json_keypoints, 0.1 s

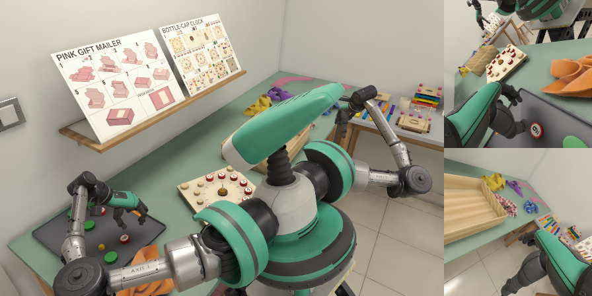R 223 -587 207, 1 2 -100, 65 -76 -1, 96, tips 15 -12 123, 21 106 124, 4 106 125, -13 107 122, -28 104 102. L 464 270 75, -1 -2 -100, 29 96 -2, 37, tips 15 -20 124, 23 -73 125, 6 -73 125, -10 -40 66, -21 -40 59. Base. Camera -239 528 824, 61 -57 -55, -68 -73 1
{"right": {"points": [221.9, -589.4, 326.6, 185.5, -543.1, 207.1, 260.9, -631.2, 206.2], "thumb": [15.0, -12.0, 123.1], "index": [21.1, 105.7, 124.2], "middle": [4.0, 106.3, 125.3], "ring": [-12.5, 106.7, 121.6], "little": [-28.1, 104.4, 102.2]}, "left": {"points": [465.2, 272.7, 195.5, 472.3, 297.8, 74.9, 455.9, 242.8, 76.1], "thumb": [14.5, -20.1, 123.8], "index": [23.4, -72.6, 125.2], "middle": [5.9, -72.5, 125.1], "ring": [-10.1, -40.3, 66.0], "little": [-21.3, -39.5, 59.1]}, "base": [0.0, 0.0, 0.000]}

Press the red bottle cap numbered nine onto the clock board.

{"right": {"points": [222.2, -589.6, 326.4, 185.7, -543.4, 206.9, 261.1, -631.5, 206.0], "thumb": [14.9, -12.0, 123.1]}, "left": {"points": [473.0, 296.6, 174.4, 473.8, 323.4, 53.9, 471.8, 265.6, 54.9], "thumb": [14.7, -20.1, 123.9], "index": [24.3, -73.5, 125.5], "middle": [5.8, -72.7, 125.2], "ring": [-10.2, -40.3, 66.0], "little": [-21.5, -39.6, 58.9]}, "base": [0.1, 0.0, 0.000]}
